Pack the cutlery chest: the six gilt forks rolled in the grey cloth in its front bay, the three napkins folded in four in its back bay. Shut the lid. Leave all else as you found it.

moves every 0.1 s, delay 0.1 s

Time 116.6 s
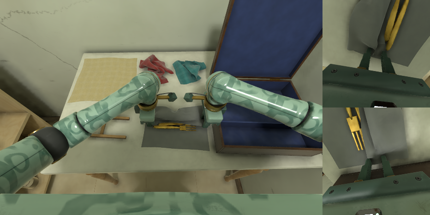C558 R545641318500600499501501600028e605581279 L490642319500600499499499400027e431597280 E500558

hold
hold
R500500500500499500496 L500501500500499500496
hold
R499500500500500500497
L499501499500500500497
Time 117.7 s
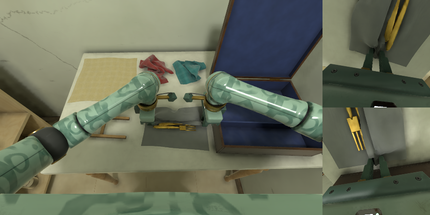C558 R545641318500600499501501600017e605581279 L490642319500600500499500400017e431597279 E500558

hold
R500500500500500500496 L500501499500500500496
hold
R500499500500500500497 L499501500500500500497
hold
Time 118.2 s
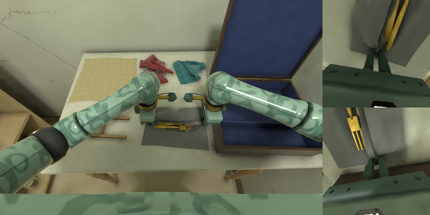C558 R545641318500600499501501600010e605581279 L490642319500600500499500400010e431597279 E500558

R500500500
R500500500500500500497 L500501499500500500497
hold
L500501500500500500504
R500500500500500500497 L499501500500500500497
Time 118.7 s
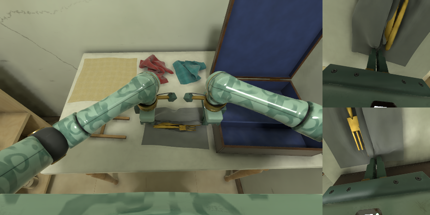C558 R545641318500600499501501600005e605581279 L490642319500600500499500400005e430597279 E500558

L499501499500500500497
hold
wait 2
R500501499500500500505 L500501500500500501505
hold
hold
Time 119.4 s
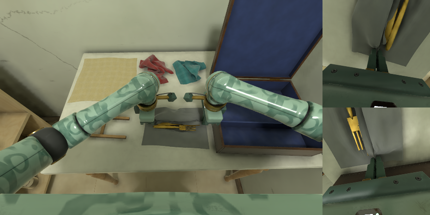C558 R545641318500600499501501600003e605581279 L490642319500600500499500400004e430597279 E500558

hold
hold
R500494500 L500495500
R500488501 L500489501
R500485502 L499485502
R499484502 L499484502
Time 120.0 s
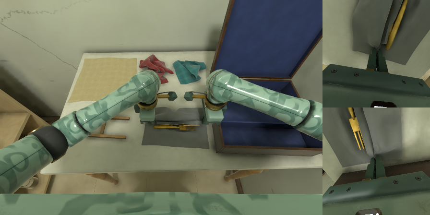C558 R545639318500600499501501600003e605580279 L490640319500600500499500400004e430596280 E500558

R499484501 L500484502
R500485501 L500485501
R500491501 L500491500
hold
hold
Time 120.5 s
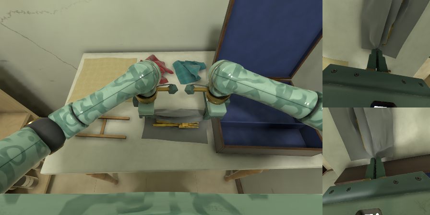C558 R544632319500600499501501600003e606576282 L490633320500600500499500400004e429592284 E500558

hold
L500499500
hold
hold
hold
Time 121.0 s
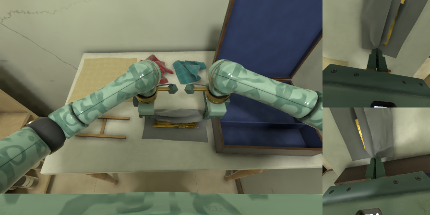C558 R544632319500600499501501600003e606576282 L490633320500600500499500400004e429592284 E500558

R500507499 L500507499
R500514499 L500515499e504509491
R500516499 L500516500e504510490
R500514499 L500513500
R500509500 L500510499
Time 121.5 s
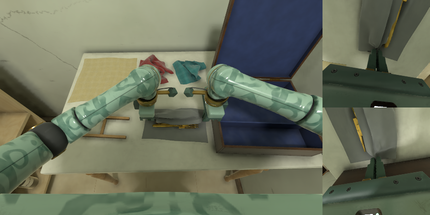C558 R544637319500600499501501600003e605578280 L490638320500600500499500400004e431595281 E500558

R499506500501500500527 L500506499500500500526
hold
R500501499500500500500 L500501500
hold
hold
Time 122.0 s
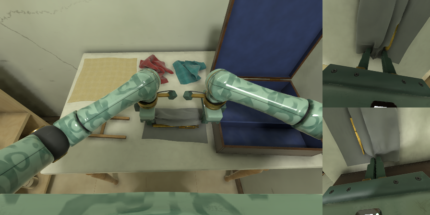C558 R544640319500600500501500600003e605580280 L490641320499600500499500400030e431596280 E500558

R500499500
hold
hold
R500499500 L500498499
R500493500 L500492499
R499486500 L500486500
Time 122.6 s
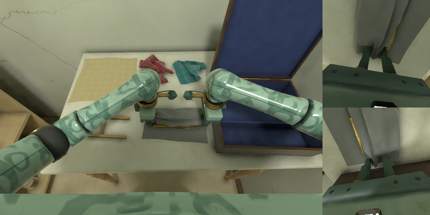C558 R544639319500600500501500600030e605580280 L490641320500600500499500400030e431596280 E500558

R499482499 L500482500
R499481499500501500500 L500481500500499500500
R498483500500507500500 L500485500500494499500
R497487501500512500500 L500489500500488500500
R497490501500515500500e498497504 L500492501500485500500
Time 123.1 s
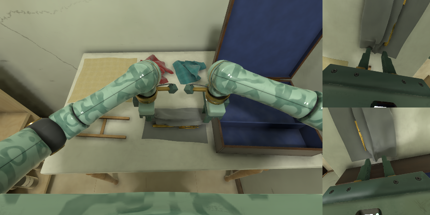C558 R544631319500600500505500600030e606575282 L490633320500600500503500400030e429593284 E500558

R498490502500516500500e498497504 L500492502500484500500
R497490502499516500500 L500493502500484500500
R496491503500515500500 L501494503500485500500
R496493504500515500500 L501495504500485500500e503497503
R496493504500515500500 L501495504500485500500
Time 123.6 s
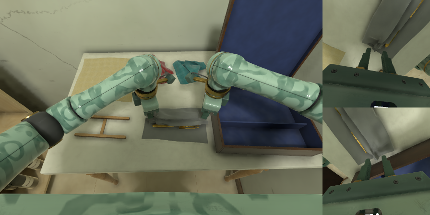C558 R542626320500600500533500594030e605573285 L490629321500600500531500405030e429589287 E500558

R495494505500515500500 L501496504500485499500
R494495505500515500500 L502497505500484499500
R494497505500515500500 L502497506500484500500
R495498506500514500500 L502498505500486500500
R497499503500509500500 L501499503500492500500
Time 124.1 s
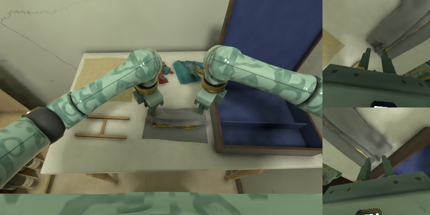C558 R539623323500600500558500581030e603570288 L491627324500600500558500418030e430587289 E500558

L500499501500497500500
R500499500
hold
R500500499500501500497 L500500499500499500497
R498500496500506500500 L503500497500494500500
